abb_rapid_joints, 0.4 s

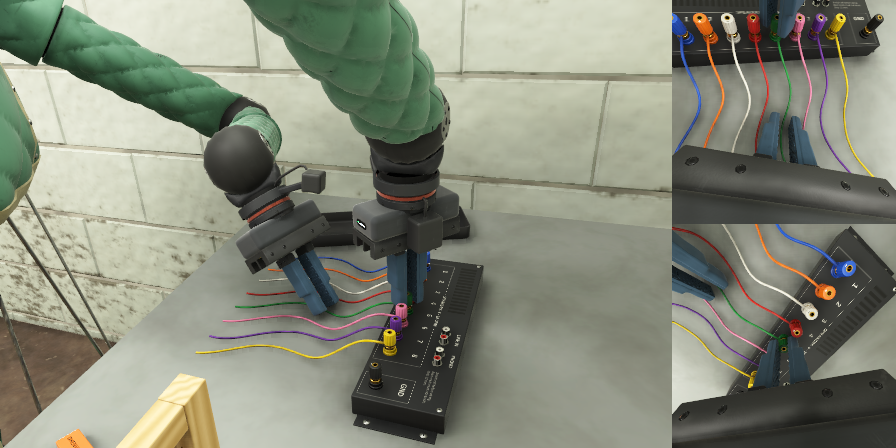R joints -52 126 26 120 -87 53 -50, 634 -389 851, 0 -1 -100, 97 22 0, 12. L joints 55 8 -84 113 32 -76 45, 547 -319 816, 35 -50 -79, -82 -57 0, 14. Torso joints 641. Camera 432 -906 1225, 21 87 -45, 96 -26 -6
T_ROB_R: MoveAbsJ [-51.9,125.6,25.5,120.0,-86.6,52.7,-50.4], vmax, fine, tool0;
T_ROB_R: g_MoveTo 11.8;
T_ROB_L: MoveAbsJ [55.4,7.6,-83.7,113.1,31.8,-76.4,44.5], vmax, fine, tool0;
T_ROB_L: g_MoveTo 13.6;
Set_torso [641.0];

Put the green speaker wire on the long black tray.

T_ROB_R: MoveAbsJ [-51.9,125.6,25.7,120.1,-86.3,52.6,-50.5], vmax, fine, tool0;
T_ROB_R: g_MoveTo 0.0;
T_ROB_L: MoveAbsJ [55.5,7.6,-83.5,113.6,32.1,-76.9,44.7], vmax, fine, tool0;
T_ROB_L: g_MoveTo 0.1;
